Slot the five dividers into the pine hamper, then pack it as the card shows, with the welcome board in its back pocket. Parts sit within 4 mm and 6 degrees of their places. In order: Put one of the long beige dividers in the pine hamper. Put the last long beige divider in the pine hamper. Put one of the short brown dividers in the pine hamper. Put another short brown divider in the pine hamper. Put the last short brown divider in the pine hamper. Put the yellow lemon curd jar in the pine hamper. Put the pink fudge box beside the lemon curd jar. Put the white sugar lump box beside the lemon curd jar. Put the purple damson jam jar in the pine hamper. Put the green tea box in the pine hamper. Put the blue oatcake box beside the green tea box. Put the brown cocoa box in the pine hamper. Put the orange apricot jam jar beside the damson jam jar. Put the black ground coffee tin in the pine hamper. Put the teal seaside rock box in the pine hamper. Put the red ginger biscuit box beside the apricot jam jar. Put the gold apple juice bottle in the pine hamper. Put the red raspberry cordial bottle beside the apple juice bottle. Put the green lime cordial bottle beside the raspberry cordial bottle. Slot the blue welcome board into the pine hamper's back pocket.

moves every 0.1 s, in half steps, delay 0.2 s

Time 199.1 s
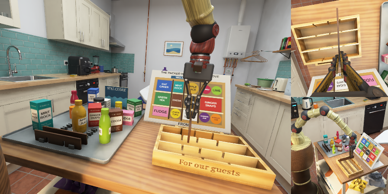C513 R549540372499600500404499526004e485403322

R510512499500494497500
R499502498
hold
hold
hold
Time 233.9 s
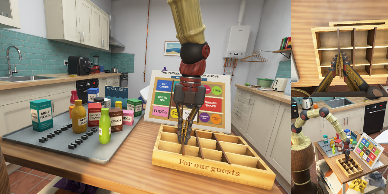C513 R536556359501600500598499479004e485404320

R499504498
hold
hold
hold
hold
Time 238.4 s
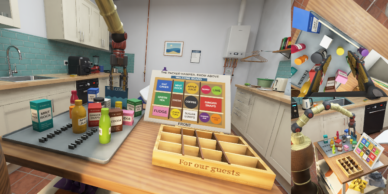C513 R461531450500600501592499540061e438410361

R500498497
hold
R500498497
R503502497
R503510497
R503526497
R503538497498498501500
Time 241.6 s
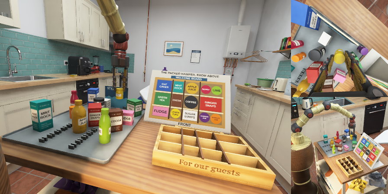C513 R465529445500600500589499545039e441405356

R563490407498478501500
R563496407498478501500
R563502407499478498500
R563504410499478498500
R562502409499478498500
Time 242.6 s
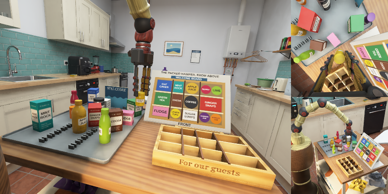C513 R499527399500600502565499576039e457388331

R560502410499478498500
R560504410499478498500
R560502410499478498500
R560502410499478498500
R560504410499478498500
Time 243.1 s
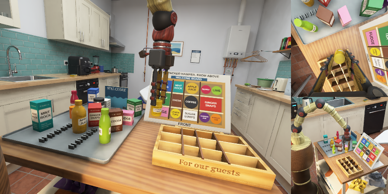C513 R516529375500600501548499588039e466386319

R560506410499478498500
R557510413499478498500
R554518418499480498500
R544528431499484498500
R533532449499488498500
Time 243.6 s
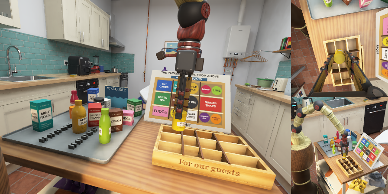C513 R533532352500600501529499596039e475388309

R518522472499492498500
R505510488
R499500496
hold
hold
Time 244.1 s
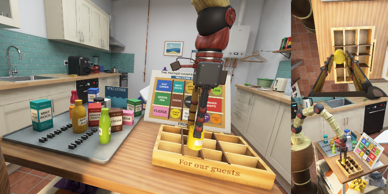C513 R540539342500600500521500598039e480391307

hold
hold
hold
R494496500
R492496499
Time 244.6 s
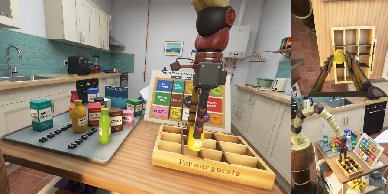C513 R540539342500600500521500598039e480391307

hold
hold
hold
hold
hold
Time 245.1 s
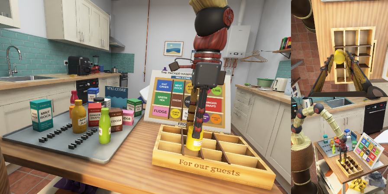C513 R539539342500600500521500598039e480391307

hold
R497500500
R497504500
R496514498500500497500
R496518498
R496516498
R499506498
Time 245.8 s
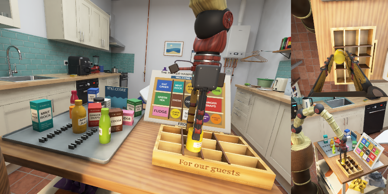C513 R539542343501600500521499598039e481393308

hold
hold
R496496498
hold
R497498500
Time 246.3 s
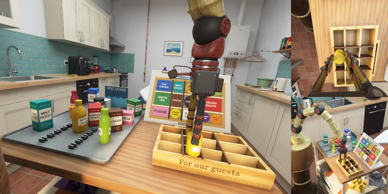C513 R539544343501600501521499598039e482394308

R499504498
R497514497
R496528498498500501500
R496536498497500500515
R497528500
R497514497
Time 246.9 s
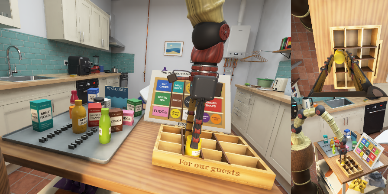C513 R539549343500600500521500598039e484398310

R497502497
hold
hold
hold
hold
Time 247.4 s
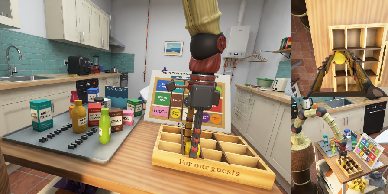C513 R539553342501600499521501598054e485399311

R499488498
R497476500
R491456505
R483444514
R467446536500498500500
R447458555501496502500
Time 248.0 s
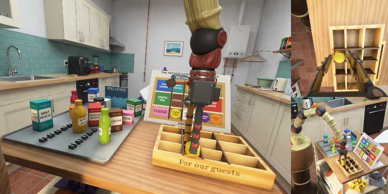C513 R538547343501600499521501598054e481394310

R434470571501496502500
R429476581500496500500
R425480582500496500500
R425480582501496502500
R425480579501496502500
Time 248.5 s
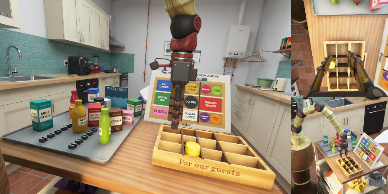C513 R523538361502600499518500598054e469389318

R427480580501496502500
R425480582501496502500
R426480583501496502500
R426480583501496502500
R428482582503496503500
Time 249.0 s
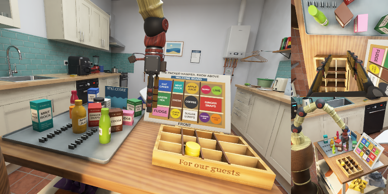C513 R503534383501600499514501599054e458388327

R427492578503496503500
R433504575503496500500
R442520562503496500500
R456528547
R475524526501498502500
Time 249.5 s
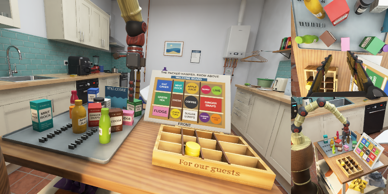C513 R485533404501600500511500599054e449391338

R489510512
R497502500
hold
hold
hold
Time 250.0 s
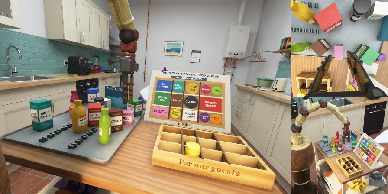C513 R480537409500600500509500600054e448394341

hold
hold
hold
R500496497
hold
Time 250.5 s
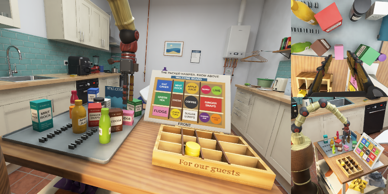C513 R480537409500600501509499600054e448394341

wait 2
R500502497
R500508497500502500500
R500524497
R500536497
R500544497
R499544498
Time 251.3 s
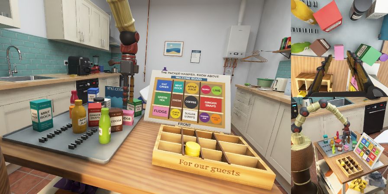C513 R480541409500600500510500599054e449398343

R499538498
R497530497500500500480
R499516498
R499508496
hold
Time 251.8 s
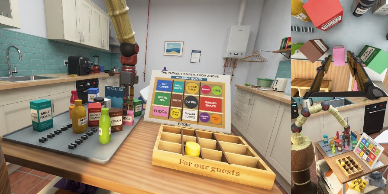C513 R480552409500600500510500599054e451404347

R499498498
Re506500513
hold
hold
hold
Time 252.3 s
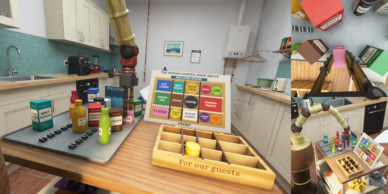C513 R480553409500600500510500599042e452404348

hold
R499498496502500499504
hold
R499498498500500500500
R499498498
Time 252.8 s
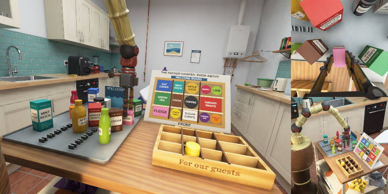C513 R480553409500600501510499599041e451403347

hold
R499496498
R500488497
R500476497
R499448498
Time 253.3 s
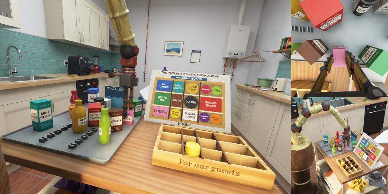C513 R480553409500600500510500599041e451403347

R497422497
R502402493
R509398482
R524408467500502500500
R537432445
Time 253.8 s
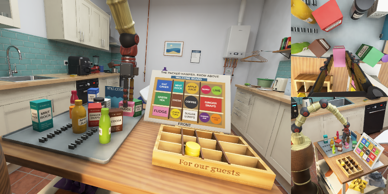C513 R481536408501600501510499599041e448391339

R552460425498504501500
R558482414498504501500
R562496406500504500500
R563500405499504498500
R563500405499506498500
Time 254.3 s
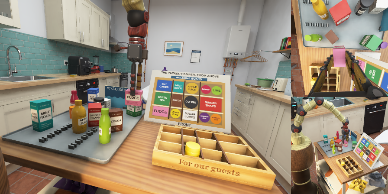C513 R493524391500600501513499599041e453382325

R562500406499506498500
R561502404499504498500
R560502407499504498500
R559510408499504498500
R557516413499504498500
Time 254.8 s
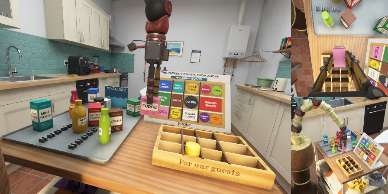C513 R510525366500600502517498599041e461380313

R547526426
R536532443499502498500
R518526466
R507512486499502498500
R500500497
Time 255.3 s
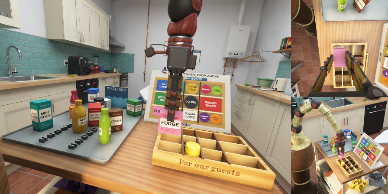C513 R523533347500600501520499598041e470383307

hold
hold
hold
hold
hold
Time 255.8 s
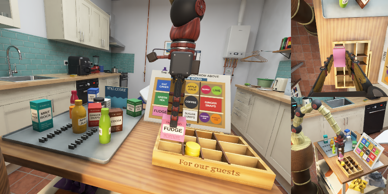C513 R524534346500600501521499598041e470383307

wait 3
R496496498
hold
R496496498
hold
hold
R496500498
R496506498499500498500
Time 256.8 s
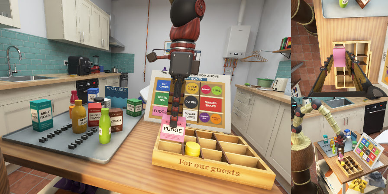C513 R524534346500600501521499598041e470383307

R495522497497500500500
R496534498
R496538498
R499528498
R497516497
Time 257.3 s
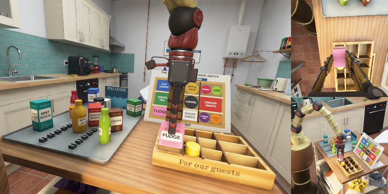C513 R524541346500600499521501598041e473388310

R497504497
hold
hold
hold
R497504500
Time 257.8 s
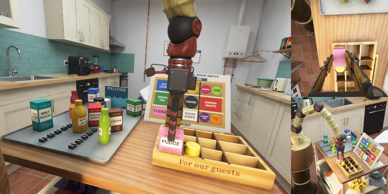C513 R523544346500600500521500598041e474389311

R497514500
R497528500
R497536500500502500514
R496530498
R499514498
R499502498
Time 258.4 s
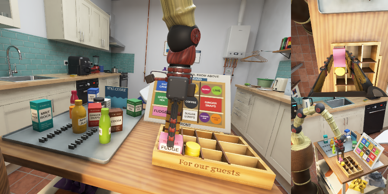C513 R523551346500600499521501598041e478395313

hold
hold
hold
hold
hold
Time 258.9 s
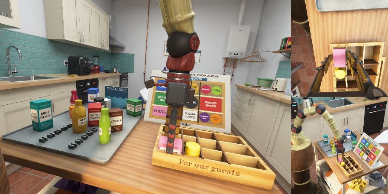C513 R524553346500600499521501598055e478395314

hold
R496488498
R497476500
R494456505500496500500
R485444513500492500500
R467448536500484500500
R451462557500476500507
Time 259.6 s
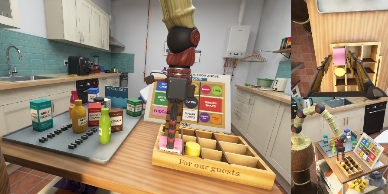C513 R523547347500600499520500598055e474390312

R440476577500468500500
R435484584500464500500
R432486587500462500500
R432486587501462502500
R432486587501462502500
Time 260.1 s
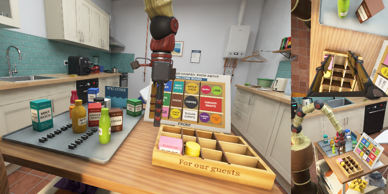C513 R509539365501600499493501600062e463387321

R432488587501464502500
R430488588501464502500
R431488589503462500500
R432488587503462500500
R432488587501462502500
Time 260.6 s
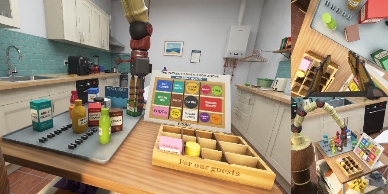C513 R491536389501600499460502592062e452389332

R432486587501462502500
R433488588501462502500
R433488588501464502500
R432488587501464502500
R433486588504462502500
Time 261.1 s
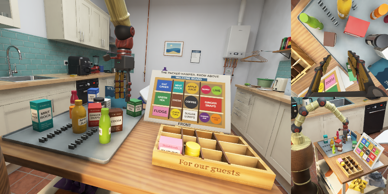C513 R472534413502600499430502572062e442393343

R435488587503462503500
R433488585501462502500
R433490585501464502500
R435498584503464500500
R439508580503466500500
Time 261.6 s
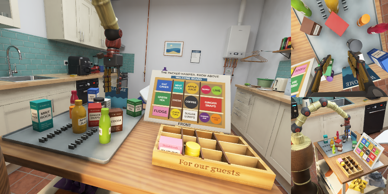C513 R454531436501600500410501544062e433401355

R451522565501472502500
R463528549501478502500
R481524527503486500500
R495512510
R502500499
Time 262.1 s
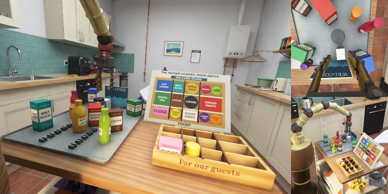C513 R440537455501600499402501519062e427414365

R502498496501500502500
R500496497
hold
hold
hold
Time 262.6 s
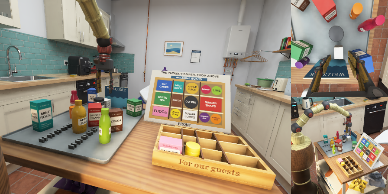C513 R439538455501600501402500518062e427415365

R505496496
R507496496
hold
hold
hold
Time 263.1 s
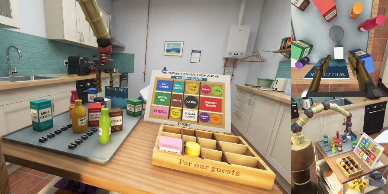C513 R440538455501600501402500518062e428415365

R503500497
R503504497
R504518499
R504532499
R503542497
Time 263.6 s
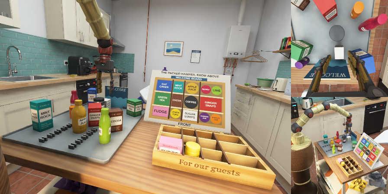C513 R440540456501600501402500518062e428416365

R502542499501502502500
R502538496
R502530496500500500472
R502518496
R500508497
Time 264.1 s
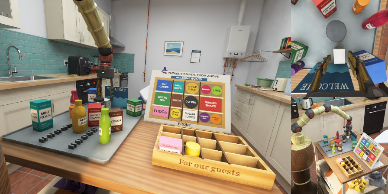C513 R441551456500600500402500518062e429423368

hold
R502498496
hold
Re503508510
hold
